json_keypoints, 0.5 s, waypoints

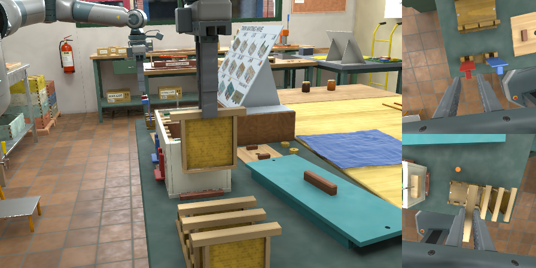R 469 -368 253, 0 0 -100, -15 -99 0, 16. L 537 532 144, 0 0 -100, -16 -99 0, 36. Base. Camera 253 -933 393, 32 90 -29, 94 -35 -3
{"right": {"points": [469.2, -368.1, 372.8, 471.7, -350.3, 252.7, 466.3, -386.3, 252.8]}, "left": {"points": [536.4, 531.7, 264.4, 532.4, 504.2, 144.4, 541.5, 559.1, 144.5]}, "base": [0.0, 0.0, 0.000]}

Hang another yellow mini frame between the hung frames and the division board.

{"right": {"points": [498.4, -229.1, 433.6, 500.4, -214.4, 313.6, 495.6, -244.5, 313.7]}, "left": {"points": [536.9, 532.6, 264.0, 532.9, 505.0, 144.0, 542.1, 559.9, 144.0]}}
